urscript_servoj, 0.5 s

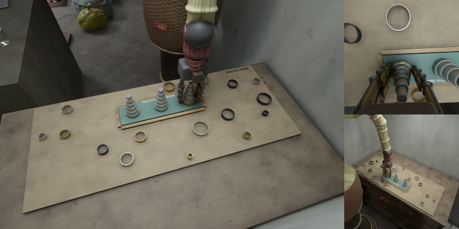R joints -34 31 44 92 -1 13 -12, 432 271 49, 0 0 -100, 73 -68 0, 52. Torso joints 417. Camera 887 446 635, -50 -27 -83, -51 86 3
servoj([-0.5932, 0.5341, 0.7655, 1.6037, -0.0102, 0.2304, -0.2159])
rq_move(155)
set_torso([0.417])

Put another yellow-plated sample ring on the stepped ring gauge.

servoj([-0.5924, 0.5359, 0.7655, 1.6023, -0.0117, 0.2303, -0.2149])
rq_move(135)
